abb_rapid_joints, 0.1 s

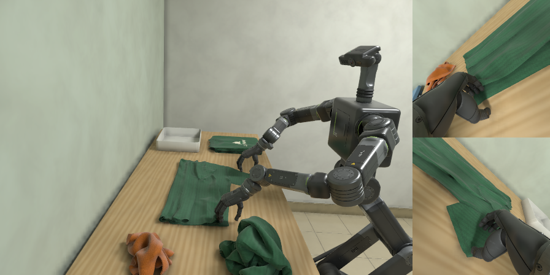R joints 58 55 -81 120 27 -69 74, 444 -205 43, 3 0 -100, 100 0 3, 50, tips 15 15 125, 21 80 125, 4 80 126, -13 80 122, -28 81 110. L joints 62 49 -79 93 38 -54 58, 553 252 24, 2 0 -100, -100 0 -2, 44, tips 15 -17 124, 21 -76 125, 4 -76 125, -13 -77 122, -27 -79 109. Torso joints 311. Base. Camera 624 1339 678, 3 -96 -29, -100 -5 5
T_ROB_R: MoveAbsJ [58.2,55.5,-81.4,119.7,27.0,-68.5,74.0], vmax, fine, tool0;
T_ROB_R: g_MoveTo 50.0;
T_ROB_R: Set_thumb [14.9,14.6,124.5];
T_ROB_R: Set_index [21.3,79.5,125.3];
T_ROB_R: Set_middle [4.2,79.5,125.6];
T_ROB_R: Set_ring [-13.0,80.1,121.5];
T_ROB_R: Set_little [-27.7,81.3,109.5];
T_ROB_L: MoveAbsJ [61.9,49.4,-79.3,93.5,37.8,-54.3,57.8], vmax, fine, tool0;
T_ROB_L: g_MoveTo 43.7;
T_ROB_L: Set_thumb [14.9,-17.5,124.4];
T_ROB_L: Set_index [20.9,-76.0,125.3];
T_ROB_L: Set_middle [3.9,-76.3,125.2];
T_ROB_L: Set_ring [-12.8,-77.5,121.8];
T_ROB_L: Set_little [-27.4,-78.9,109.0];
Set_torso [311.3];
Set_base [0.0,0.0,0.0];

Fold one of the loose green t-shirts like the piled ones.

T_ROB_R: MoveAbsJ [57.2,55.1,-81.7,119.0,25.9,-67.8,74.3], vmax, fine, tool0;
T_ROB_R: Set_thumb [15.0,14.4,124.5];
T_ROB_R: Set_ring [-13.0,80.3,121.5];
T_ROB_R: Set_little [-27.6,81.5,109.5];
T_ROB_L: MoveAbsJ [62.4,47.5,-79.1,89.7,38.9,-53.2,55.8], vmax, fine, tool0;
T_ROB_L: g_MoveTo 43.9;
T_ROB_L: Set_thumb [15.0,-17.3,124.4];
T_ROB_L: Set_index [20.9,-75.4,125.3];
T_ROB_L: Set_middle [3.8,-76.7,125.3];
T_ROB_L: Set_ring [-12.8,-78.0,121.7];
T_ROB_L: Set_little [-27.5,-79.8,109.6];
